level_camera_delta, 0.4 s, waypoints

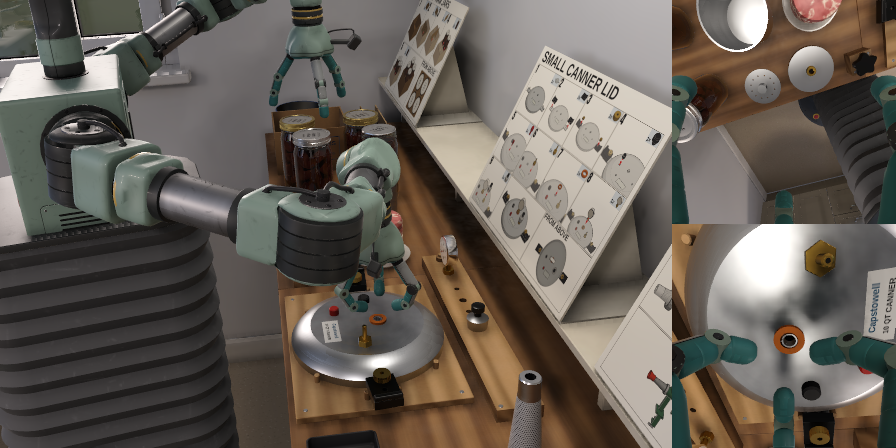R 39 612 985, 4 100 0, -84 4 54, 45, tips 0 -31 133, 26 15 133, -26 15 133. L -66 374 1376, 0 100 0, 29 0 -96, 142, tips 0 82 147, 71 -41 147, -71 -41 147. Base. Camera 673, -2 43 90, 100 5 0

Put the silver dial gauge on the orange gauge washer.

R534484546494389494504t500499500i502502500m497501501 L500500501 B500500500
